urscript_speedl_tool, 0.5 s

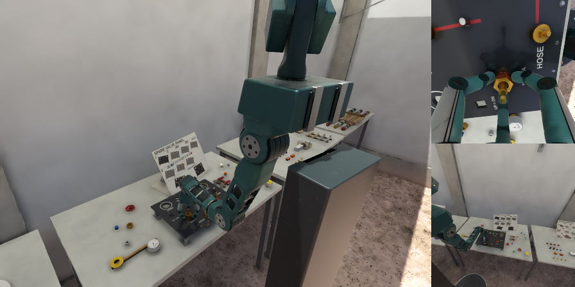R -105 817 912, 0 100 0, 10 0 -100, 33, tips 0 -25 153, 22 13 153, -21 12 153. Base. Camera 899, 2 42 91, 100 -4 0

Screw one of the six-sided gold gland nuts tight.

speedl(in_tool([-0.001, 0.001, 0.002, 0.00, 0.00, 1.93]), a=5)
rq_move(231)
set_thumb([0.000, 0.014, -0.004])
set_index([-0.016, -0.008, -0.007])
set_middle([0.015, -0.010, -0.005])
set_base([0.000, 0.000, 0.000])
